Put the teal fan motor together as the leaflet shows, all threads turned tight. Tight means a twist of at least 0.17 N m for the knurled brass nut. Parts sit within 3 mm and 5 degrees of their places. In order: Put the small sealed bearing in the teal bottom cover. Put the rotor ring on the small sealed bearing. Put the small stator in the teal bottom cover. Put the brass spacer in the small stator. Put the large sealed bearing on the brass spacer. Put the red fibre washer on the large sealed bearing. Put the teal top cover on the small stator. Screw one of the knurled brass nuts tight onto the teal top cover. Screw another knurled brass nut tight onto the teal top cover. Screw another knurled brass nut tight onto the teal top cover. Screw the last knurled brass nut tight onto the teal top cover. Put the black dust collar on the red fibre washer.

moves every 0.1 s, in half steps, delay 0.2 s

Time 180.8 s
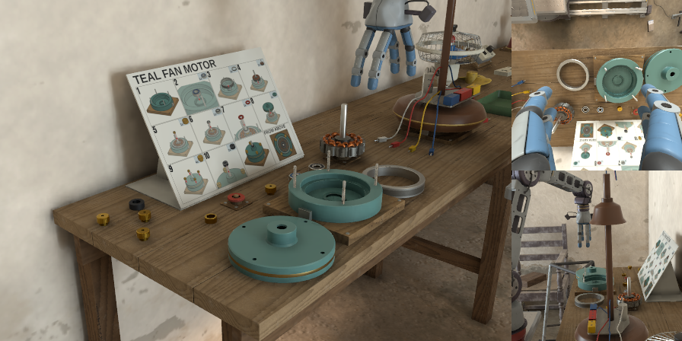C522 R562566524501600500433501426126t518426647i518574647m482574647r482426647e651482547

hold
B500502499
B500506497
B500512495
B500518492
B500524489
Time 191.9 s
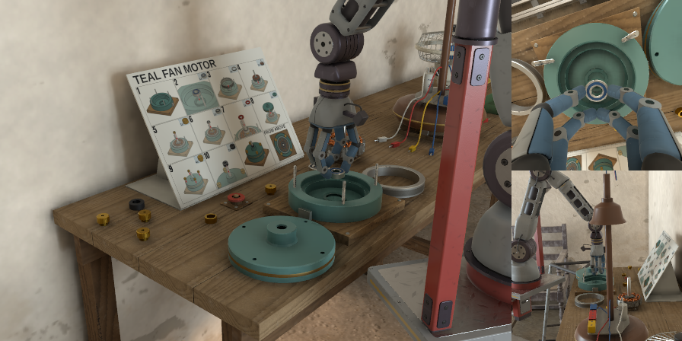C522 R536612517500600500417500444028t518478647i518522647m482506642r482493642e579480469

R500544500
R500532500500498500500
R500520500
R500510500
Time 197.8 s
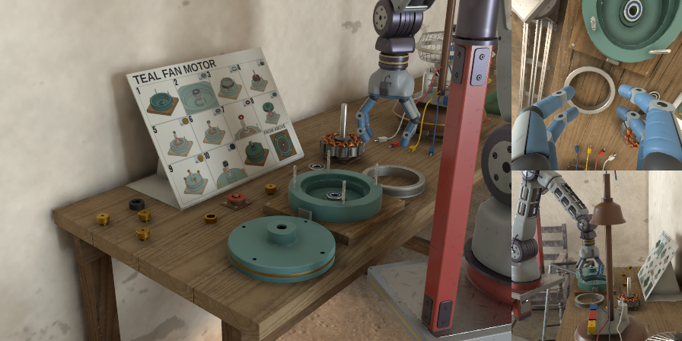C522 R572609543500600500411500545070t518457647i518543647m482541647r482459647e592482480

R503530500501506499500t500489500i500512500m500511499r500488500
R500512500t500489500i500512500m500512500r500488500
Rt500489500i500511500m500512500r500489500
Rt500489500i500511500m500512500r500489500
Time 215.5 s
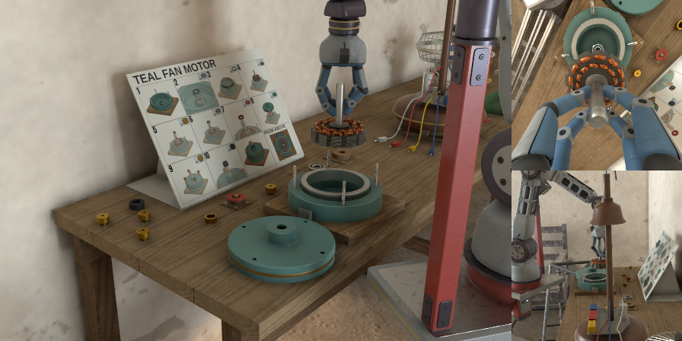C522 R541585528500600501400500508008t518488645i518513646m482504645r482495645e590477460

R492506459
R495508479
R498502493
hold
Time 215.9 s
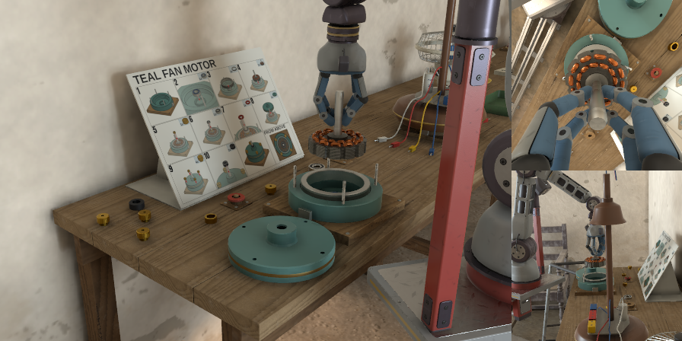C522 R539587519500600501400500507008t518488645i518513646m482504645r482495645e592476456

hold
hold
hold
R500498500
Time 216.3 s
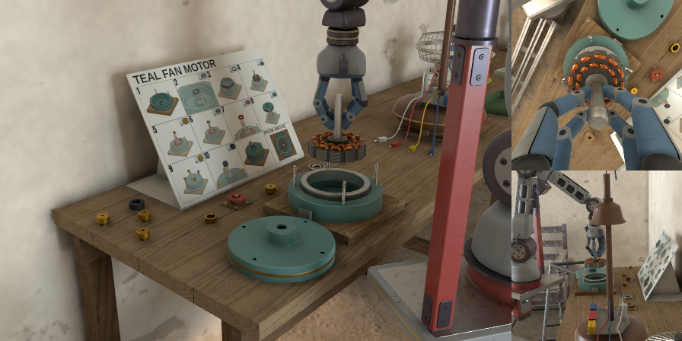C522 R539588518500600500400500507008t518488645i518513646m482504645r482495645e591476456

R501508499
R500520497
R500526497
R500532497
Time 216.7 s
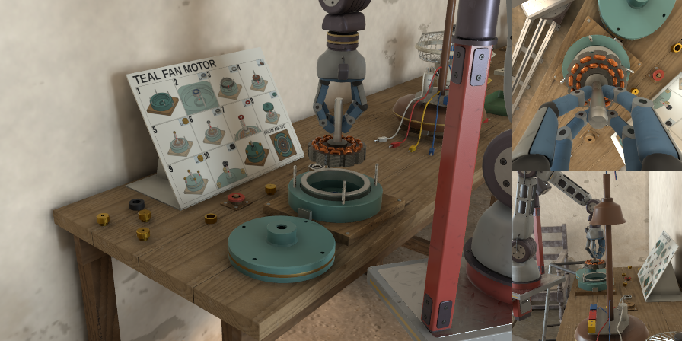C522 R539591518500600500400500507008t518488645i518513646m482504645r482495645e590476458

R501532499
R500532500
R500530500
R501528499
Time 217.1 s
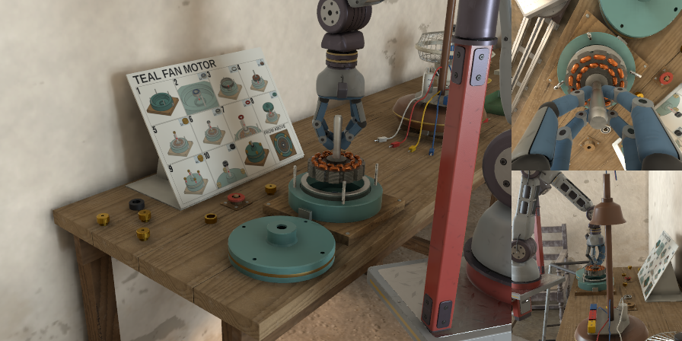C522 R539599518500600500400500507008t518488645i518513646m482504645r482495645e587477461

R501522499
R501516499
R500508500
hold
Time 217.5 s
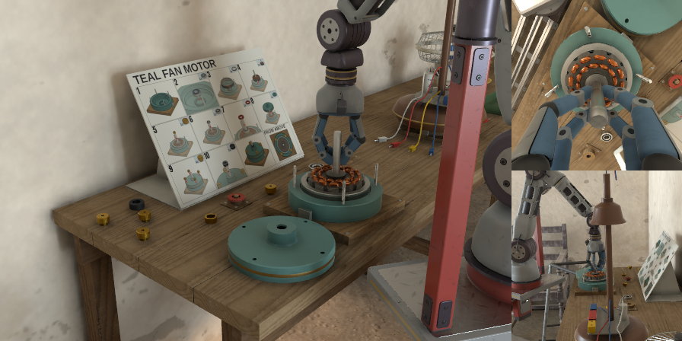C522 R539607518500600500400500507008t518488645i518513646m482504645r482495645e584479465

R500492500
hold
hold
R499500499t500521488i500468482m500470480r500529480
R499502499t500501500i500499500m500499500r500501500
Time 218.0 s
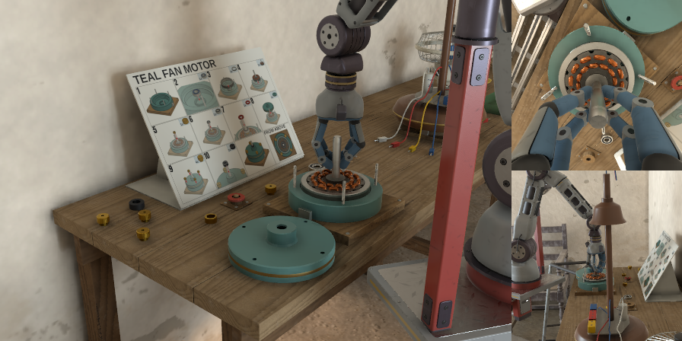C522 R539608518500600500400500507008t518488645i518513646m482504645r482495645e583479466

Rt500499500i500500501m500500501r500500501
R501500499500500500500i500501500m500500499r500500499
Rt500501499m500500499r500501499
R501498499t500500499i500501499r500500499
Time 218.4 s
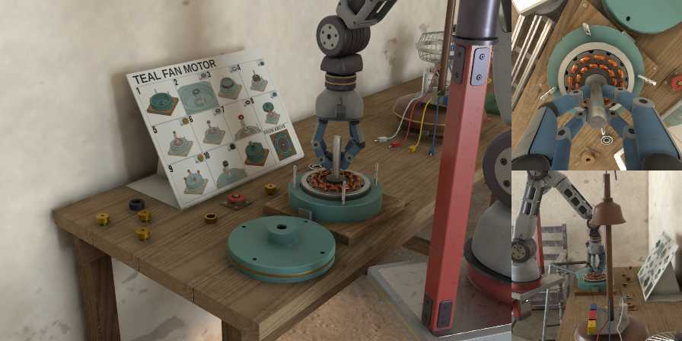C522 R539609518500600500400500507013t518485646i518515647m482506647r482493646e582479467

R500480500t500496499i500504499m500504499r500496499
R500456500t500490500i500509499m500512500r500488500
R500422500t500487501i500512500m500517501r500483501
R499398499t500492501i500508501m500515501
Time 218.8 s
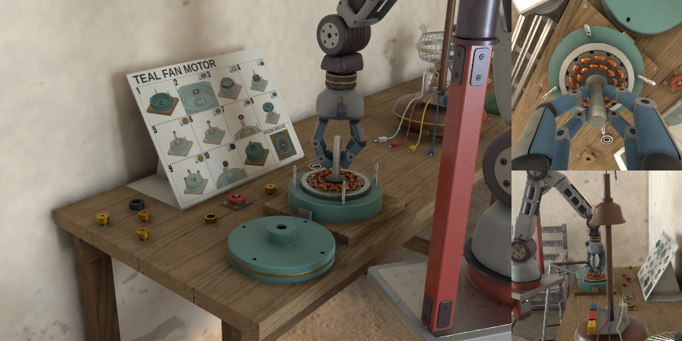C522 R539606518500600500400500507018t518483645i518517646m482508645r482491645e585478464

R489406498t500497501i500503501m500509501
R472434495499498499500t500501500
R437476491499494499500t500502500i500499500
R406512486500492500500r500499500
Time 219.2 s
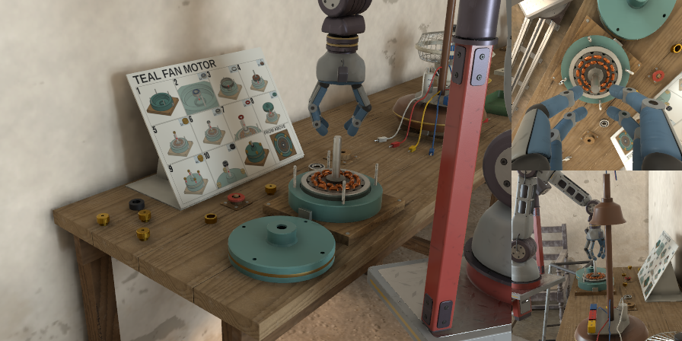C522 R538589517499600501400499507037t518473646i518526646m482524646r482476646e591476457

R386540484500490500500
R381554481500488500500
R379564482499486501500
R382568482499486501500
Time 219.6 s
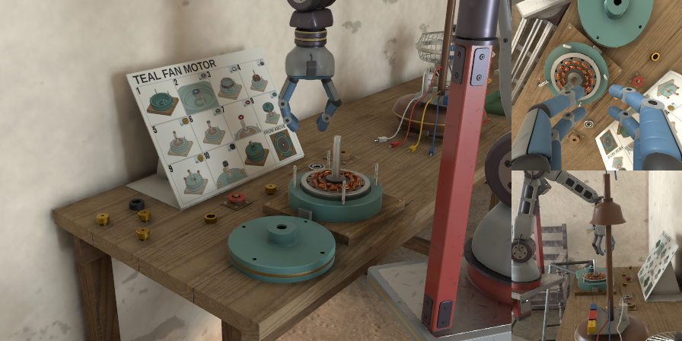C522 R517590514501600500400501501035t518475646i518526646m482525647r482475647e577480463

R385572482500486503500
R388576482500488503500
R395580483500490503500
R406582486500490500500
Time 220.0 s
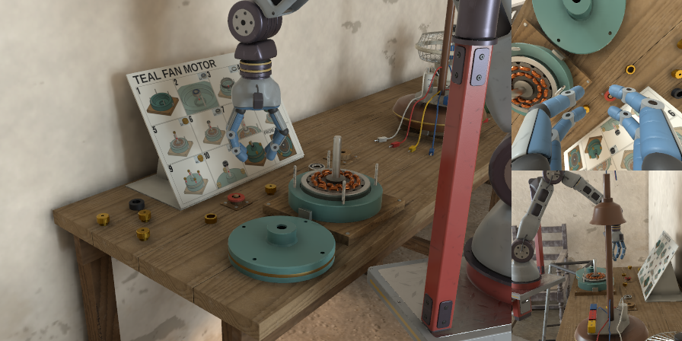C522 R493605510501600500400501490034t518475646i518526646m482525647r482475647e556489470

R437568491
R466548495500496503500
R487524499
hold
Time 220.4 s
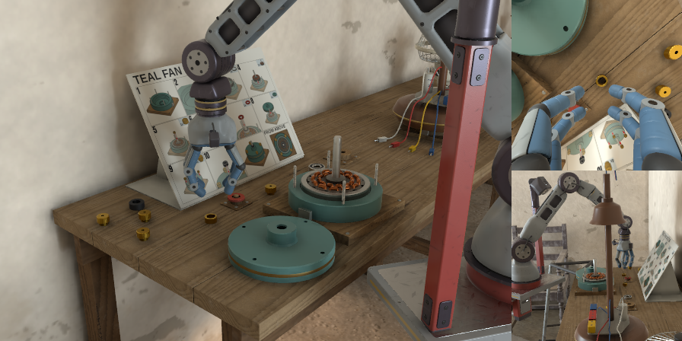C522 R476620507501600500401501485034t518475646i518526646m482525647r482475647e541500474

hold
hold
hold
hold
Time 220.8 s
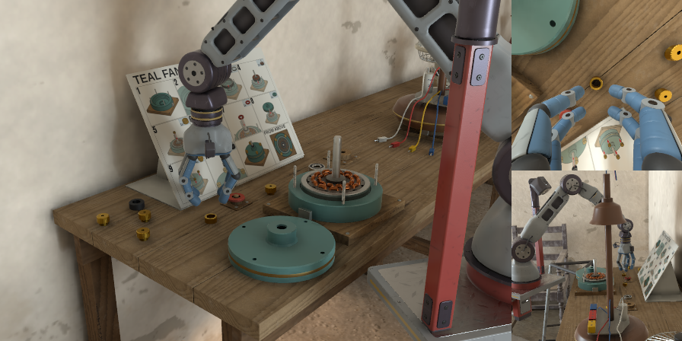C522 R475622507500600500401500484034t518475646i518526646m482525647r482475647e541500474

hold
R500502500
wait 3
R500508500
R500518500
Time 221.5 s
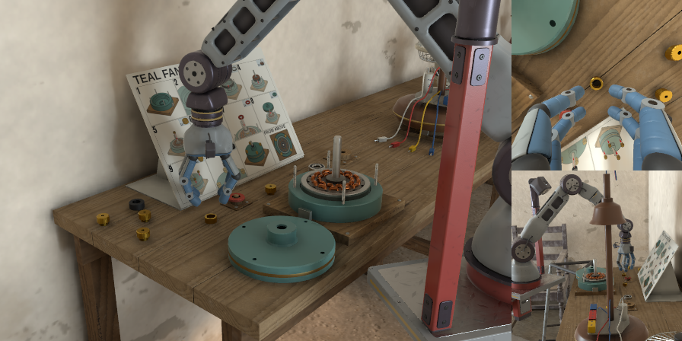C522 R475622507500600500401500484034t518475646i518526646m482525647r482475647e541500474

R499532501
R499538501
R500536500
R500524500
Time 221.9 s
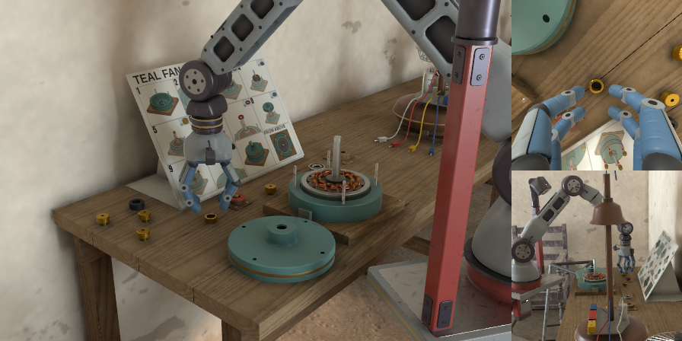C522 R475627507500600500401500484034t518475646i518526646m482525647r482475647e539502475

hold
hold
R500500500
hold
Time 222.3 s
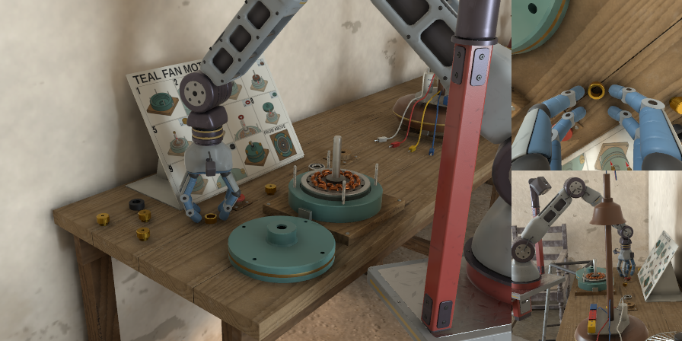C522 R475631507500600500401500484034t518475646i518526646m482525647r482475647e537504476

Ri500499500m500498500r500502500
Rt500504500i500495500m500495500r500505500
R501500501t500508500i500492500m500491500r500508500
Rt500510500i500489500m500489500r500510500
Rt500511501i500488500m500489500r500511500
Rt500501499i500496498m500496498r500504498
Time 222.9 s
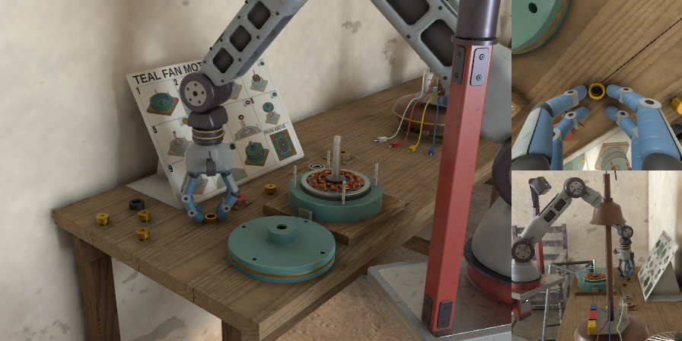C522 R475631507500600500401500484021t518482646i518519647m482517647r482482647e537504476

Rt500506496i500488494m500492495r500508495
Rt500511494i500481491m500487493r500513493
Rt500513495m500488494
Rt500515494i500482493m500490496r500510496
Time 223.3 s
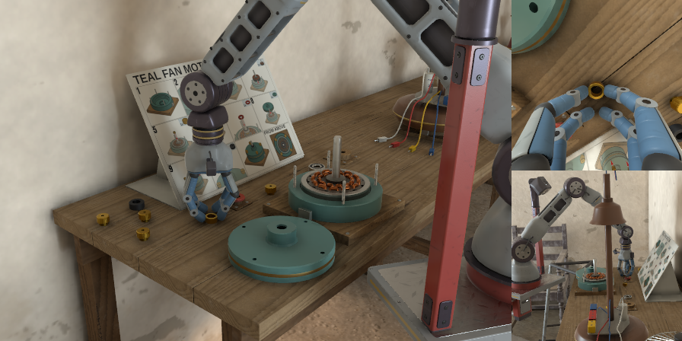C522 R475631507500600500401500484019t518482646i518517646m482509644r482490643e537504476

hold
R500496500i500481493r500508497
R501482501t500514495
R509462503
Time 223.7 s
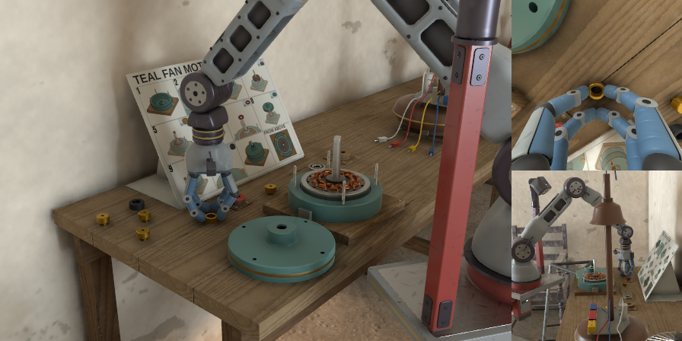C522 R475631507500600500401500484018t518483646i518517646m482505642r482494642e537504476

R531434505
R555412508500498500500
R580406512500496500500
R591410514501494499500
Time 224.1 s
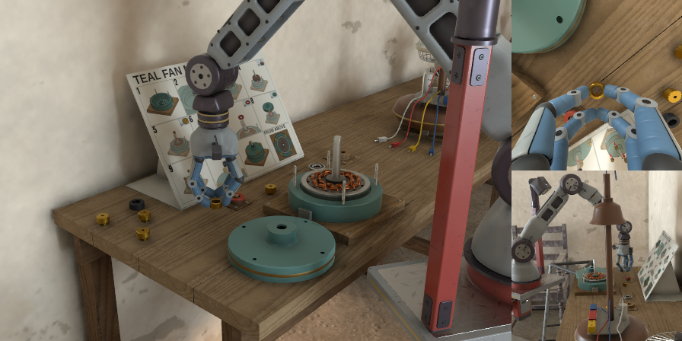C522 R481618508499600500401499484018t518483646i518518646m482505643r482494642e546496473

R598414516500494497500
R602418517499494499500
R605424517499496499500
R608426517501496499500
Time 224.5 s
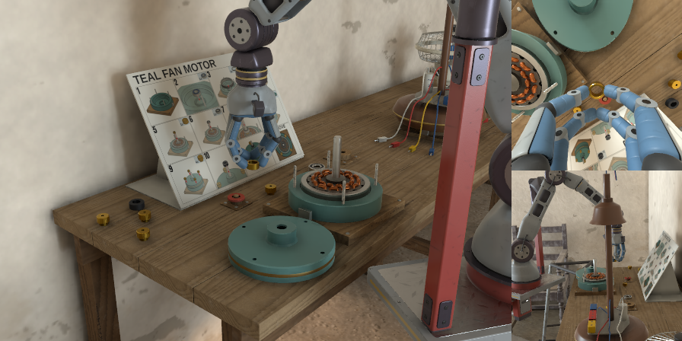C522 R502600512499600500402499480018t518483646i518518646m482505643r482494642e566484468

R609432518501494499500
R611438517
R601460515500496497500
R584484513
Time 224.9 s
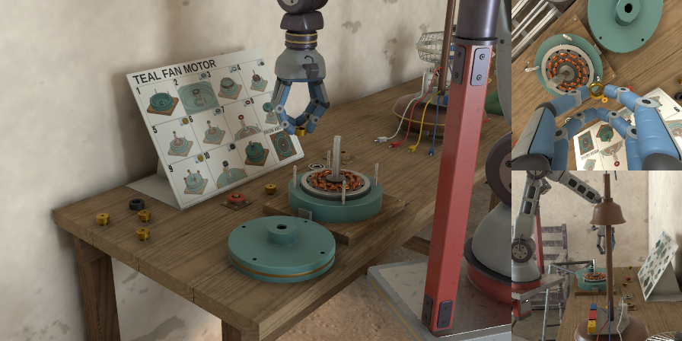C522 R522587515499600500403499476018t518483646i518518646m482505643r482494642e581478461

R553510511
R526524505
R509522503
R503508500
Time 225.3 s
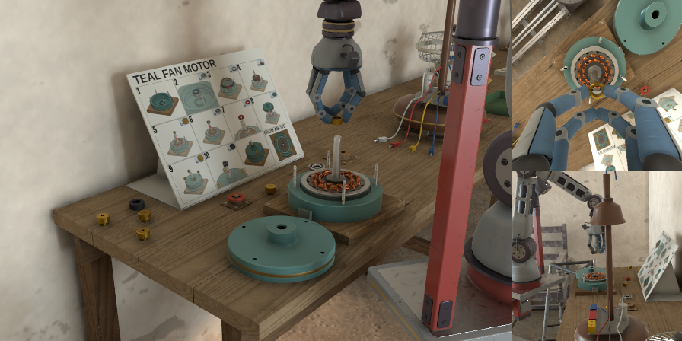C522 R537585518499600500403500475018t518483646i518518646m482505643r482494642e591476455

hold
hold
R500508500
R500518500
R501526499
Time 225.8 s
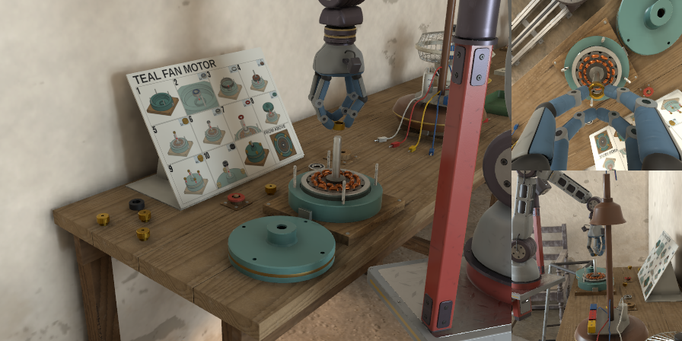C522 R538587518500600500403500475018t518483646i518518646m482505643r482494642e591476456

R501528499
R500536500
R500546500
R500554500
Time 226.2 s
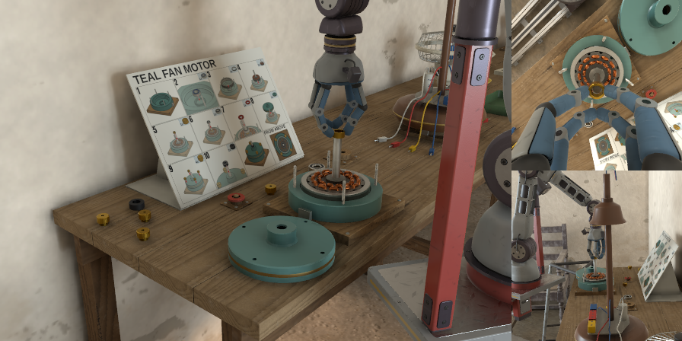C522 R538592518500600500403500475018t518483646i518518646m482505643r482494642e589476458

R500556500
R500558500
R500554500
R500540500
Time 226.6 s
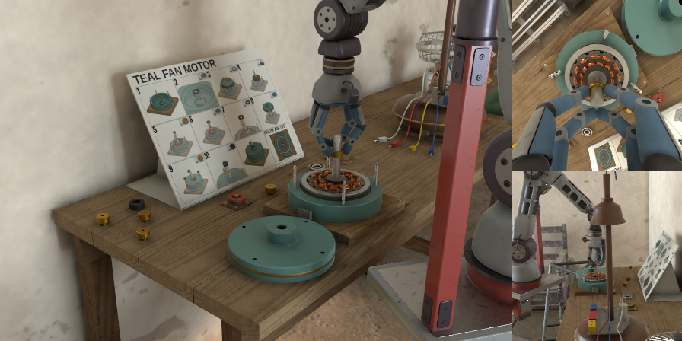C522 R538604518500600500403500475018t518483646i518518646m482505643r482494642e583479465

R501526499
R500512500
hold
hold
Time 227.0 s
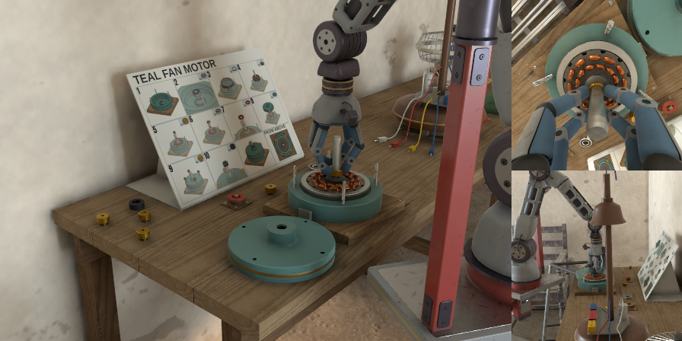C522 R538611518500600500403500475018t518483646i518518646m482505643r482494642e580480468

R500500500t500510496i500485494m500494497r500506497
R500502500t500503499i500495499m500498499r500502499
Rt500499500i500501500m500501500r500499500
R500498500
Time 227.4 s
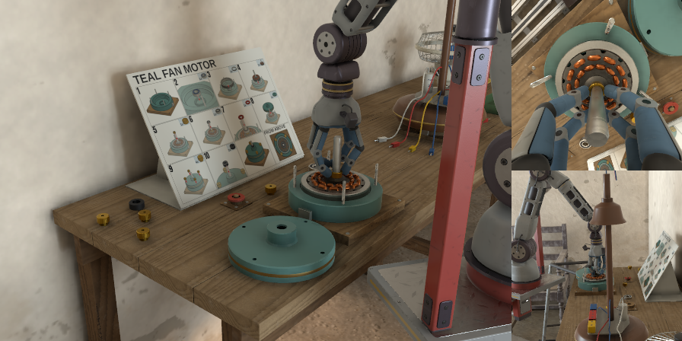C522 R538612518500600500403500475019t518483646i518518646m482506643r482493643e580480469

R500480500i500501500m500501500r500499500
R500458500t500499500m500501500r500499500
R500422500t500497500i500502500m500503500r500497500
R500398500t500493500i500507500m500510502r500490502
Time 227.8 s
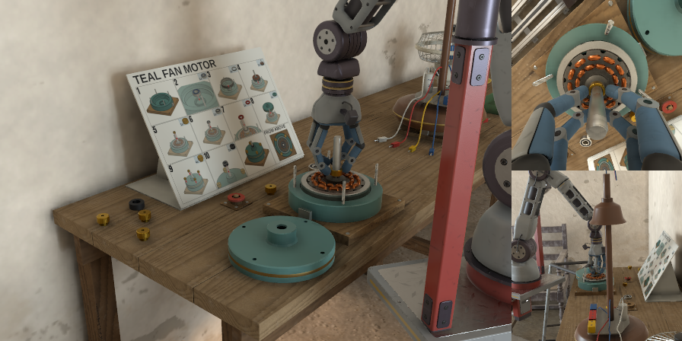C522 R538608518500600500403500475023t518481646i518520647m482507643r482492643e582479467

R500396503t500490500i500509500m500517503r500484503
R499416513499498499500t500489500i500511500m500520503r500481503
R497454535t500491500i500510500m500517502r500483502
R496492562500496500500t500495500i500506500m500511501
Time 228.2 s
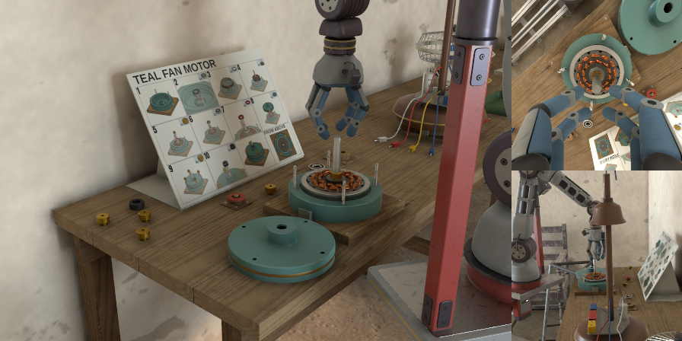C522 R538590518500600501403500475038t518473647i518527647m482519645r482480645e589476458

R494532588500494500500m500506500
R495556602500492500500m500503500
R493574609500490500500
R495576608501490501500r500499500
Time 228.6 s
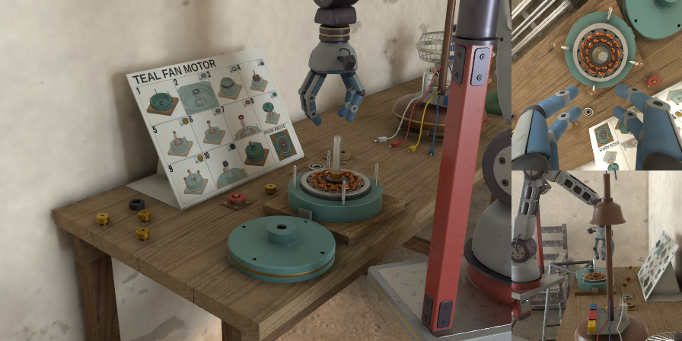C522 R536590533500600500404500472052t518466647i518534647m482533646r482467646e586478465

R493580606500490500500
R493582603501490499500
R493582598503492500500
R494576588503494500500
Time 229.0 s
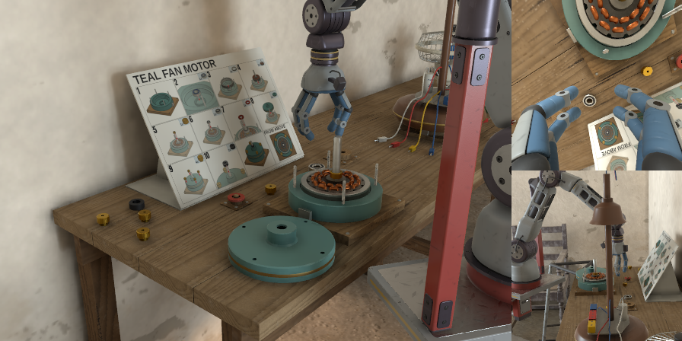C522 R535606555500600499407500464052t518466647i518534647m482533646r482466646e576488487

R498562564501496501500
R497544538
R498520517
hold
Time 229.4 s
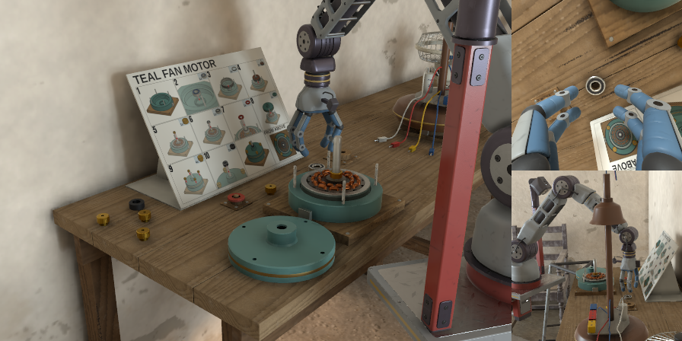C522 R533622572500600499408499461052t518466647i518534647m482533646r482466646e569502506

hold
hold
R500506500
R499516499
R499530499
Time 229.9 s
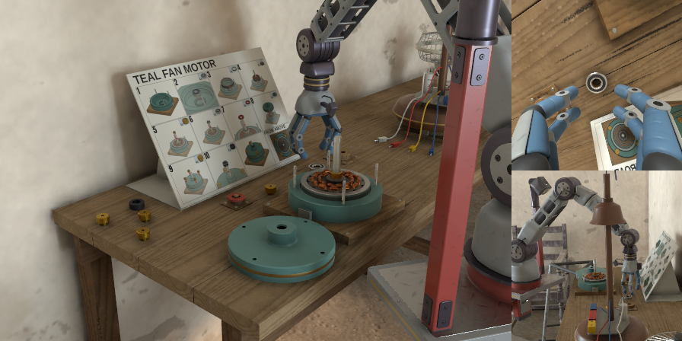C522 R533623573500600500408500461052t518466647i518534647m482533646r482466646e569503507

R499540499
R500536500
R500522500
R500510500
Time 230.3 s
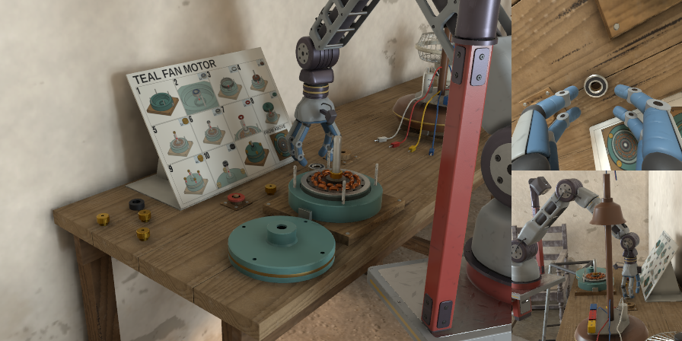C522 R533628573500600500408500461052t518466647i518534647m482533646r482466646e568505509

hold
hold
hold
R501500501t500503500i500496500m500497500r500503500
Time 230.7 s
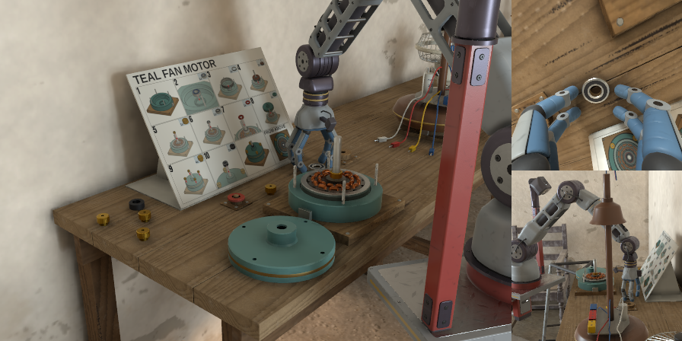C522 R533631573500600500408500461052t518466647i518534647m482533646r482466646e567507510

Rt500507500i500493500m500493500r500507500
R503500500t500510500i500490500m500490500r500510500
Rt500511500i500488500m500489500r500511500
Rt500511500i500488500m500488500r500512500
Rt500501499i500497499m500495500r500505500
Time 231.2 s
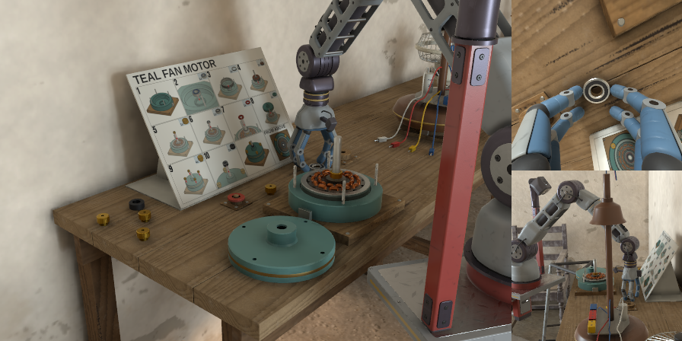C522 R533631573500600500408500461037t518474647i518527647m482526646r482474646e567507510

Rt500507497i500488495m500494497r500506497
Rt500513495i500479492m500488494r500512494
Rt500518493i500474490m500483492r500517492
Rm500487495r500513495
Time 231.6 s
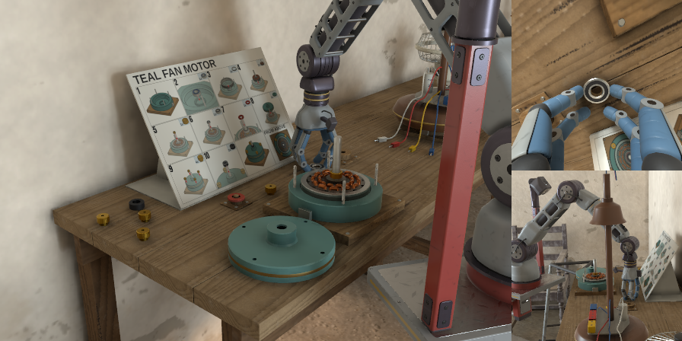C522 R533631573500600500408500461035t518475647i518526647m482516645r482483645e567507510

Rt500519494i500474491m500492497r500508497
hold
R500496500m500495498r500505498
R500480500
R500458494
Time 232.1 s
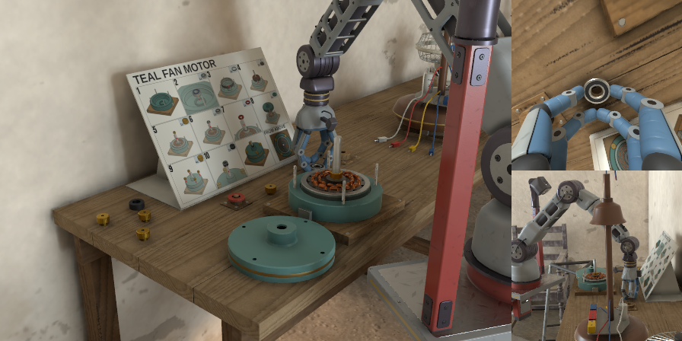C522 R533631573500600500408500461033t518476646i518525647m482506641r482494641e567507510

R501424476500498500500
R501398455
R504392429500498500500
R503402409499498499500
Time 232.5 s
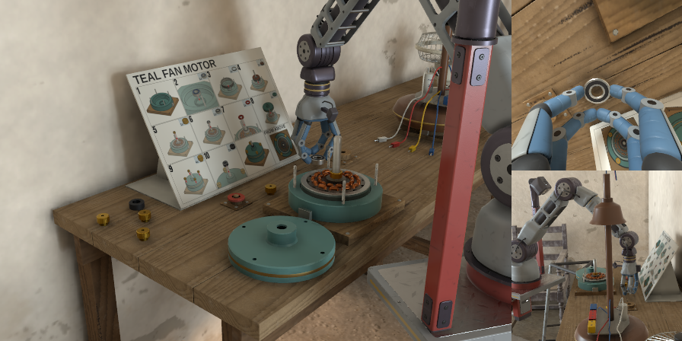C522 R534623571500600500408500460033t518476647i518525647m482506641r482494641e569502505

R504410397499496499500
R504420391500496500500
R505426384500496500500
R505434381
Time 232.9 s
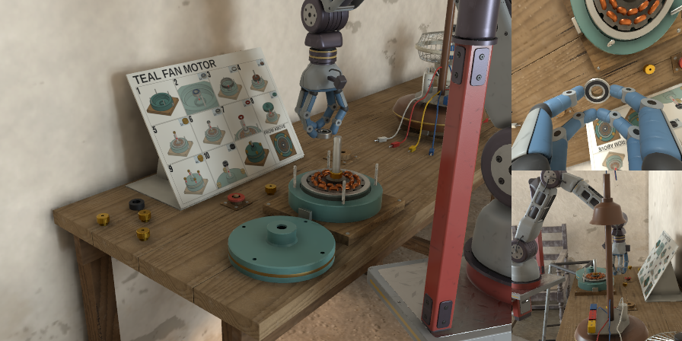C522 R535601553500600500409500459033t518476647i518525647m482506641r482494641e576487486

R504444385497498500500
R503460395497498500500
R502486425
R502508458
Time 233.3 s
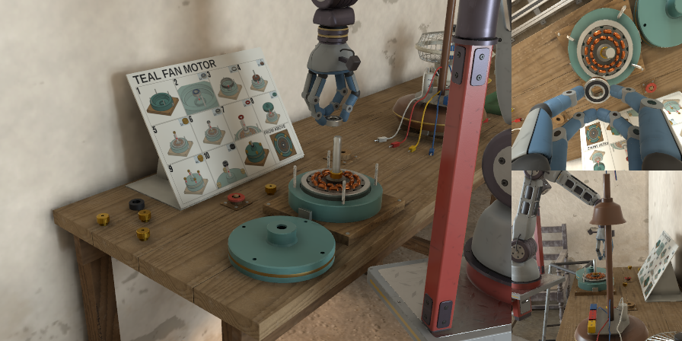C522 R536587528500600501410500457033t518476647i518525647m482506641r482494641e587478463

R500512483
R500504494
hold
hold
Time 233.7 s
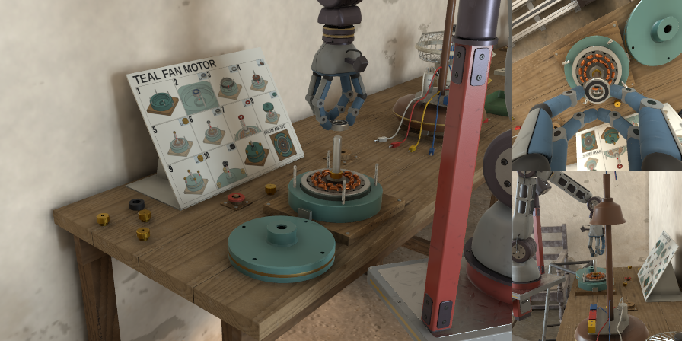C522 R537587517500600500410500456033t518476647i518525647m482506641r482494641e591476456

R500510500
R501520499
R503524500
R503520500
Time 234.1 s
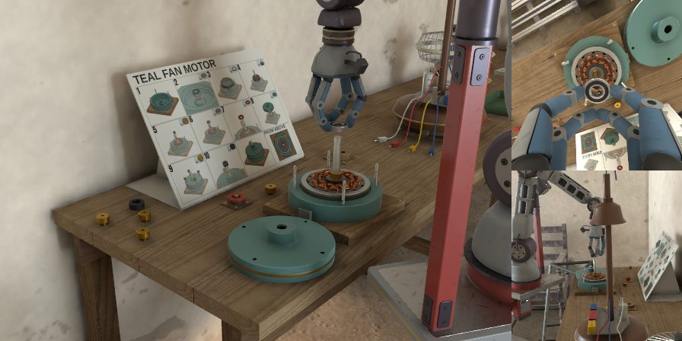C522 R537588517500600500410500456033t518476647i518525647m482506641r482494641e590476457

hold
hold
R500500500
hold
